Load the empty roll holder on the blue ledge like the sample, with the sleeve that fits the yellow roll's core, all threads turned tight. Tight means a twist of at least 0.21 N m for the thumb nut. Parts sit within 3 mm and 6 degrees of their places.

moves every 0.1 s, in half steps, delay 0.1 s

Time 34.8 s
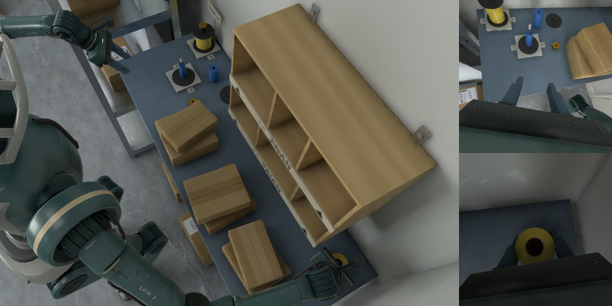C563 R581758294546582534559500419057e483718257 L420727442557582507512500401049e316699446

R485474485498506504500e491496484
R469460465495514509500
R452450450493520512500
R438436451493514510500
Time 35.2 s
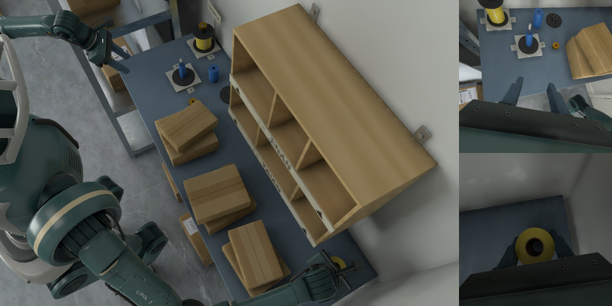C563 R575751287545585527551500414057e479715250 L420727442557582506512500401049e316699446

R429426463496506507500
R424420473498498504500
R422422486500492500500
R416426501501486498500
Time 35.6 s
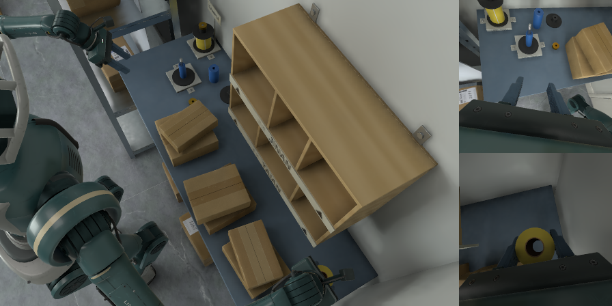C563 R562736281544587525550500413057e473715244 L420727442557582506512500401049e316699446

R412434517504482497500
R410444541506476494500
R412456560509472491500
R417472576510468489500e477538513
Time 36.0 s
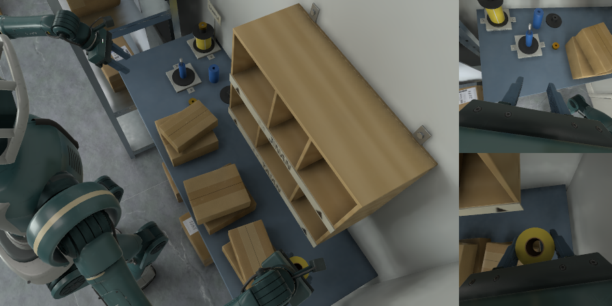C563 R542722288543583535563500423057e465722242 L420727442557582507512500401049e316699446

R421484589512466490500
R428492598512466490500
R432496602514466491500
R436498604513466493500
